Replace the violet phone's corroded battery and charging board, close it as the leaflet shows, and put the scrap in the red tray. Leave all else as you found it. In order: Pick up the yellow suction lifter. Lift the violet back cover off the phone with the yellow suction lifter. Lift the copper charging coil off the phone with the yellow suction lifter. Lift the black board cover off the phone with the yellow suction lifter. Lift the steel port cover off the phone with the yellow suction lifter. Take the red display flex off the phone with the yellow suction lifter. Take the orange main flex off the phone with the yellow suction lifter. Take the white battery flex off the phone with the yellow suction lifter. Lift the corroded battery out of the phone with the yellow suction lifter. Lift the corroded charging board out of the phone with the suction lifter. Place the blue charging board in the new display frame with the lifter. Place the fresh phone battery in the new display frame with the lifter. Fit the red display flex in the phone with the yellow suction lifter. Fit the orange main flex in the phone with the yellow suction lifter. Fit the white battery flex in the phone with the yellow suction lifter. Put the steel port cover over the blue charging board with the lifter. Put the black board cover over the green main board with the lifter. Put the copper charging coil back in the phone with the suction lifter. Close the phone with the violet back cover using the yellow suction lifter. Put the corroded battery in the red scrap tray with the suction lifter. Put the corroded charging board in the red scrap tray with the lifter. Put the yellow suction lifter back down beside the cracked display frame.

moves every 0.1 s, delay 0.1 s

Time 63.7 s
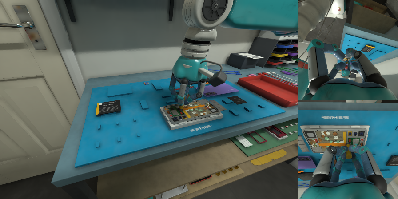C535 R524548319497600500413497548007t500490622i510500622m500511623r490500622e598496317 L441524275540591512411536526006t500500623i519500591m500481591r481500591e368478217 E473535

Rt501522484i467499472m502469476r530498477
R501500496t501522484i467499472m502469476r530498477
Rt501522484i467499472m502469476r530498478
R501499498t501522484i467499472m502469476r530498478
R501497500t501522484i467499471m502469476r530498477
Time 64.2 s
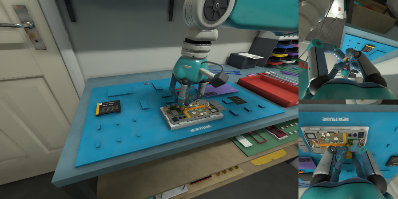C535 R524548318497600500413497548007t500490622i510500622m500511623r490500623e598496317 L441524275540591512411536526006t500500623i519500591m500481591r481500591e368478217 E473535

R500494501t501522484i467499472m502469476r530498477
R500488502t501522484i467499472m502469476r530498477
R500485501t501522484i467499472m502469476r530498477
R500489500t501522484i467499471m502469476r530498477
Rt501522484i467499471m503469476r530498477
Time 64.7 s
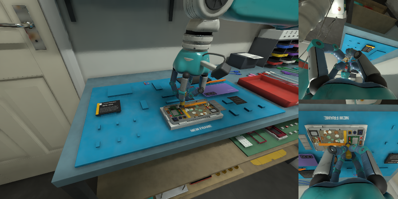C535 R524543319497600500413497548007t500490622i510500622m500511623r490500623e598494318 L441524275540591512411536526006t500500623i519500591m500481591r481500591e368478217 E473535

R500498499t501522484i467499471m503469476r530498477
Rt501522484i467499471m503469476r530498477
R500498500t501522484i467499471m503469476r530498477
R496498505t501522484i467499471m503469476r530498477
R491499512t501522484i467499471m503469476r530498477
R484500522t501522484i467499471m503469476r530498477
R477500530t501522484i467499471m503469476r530498477
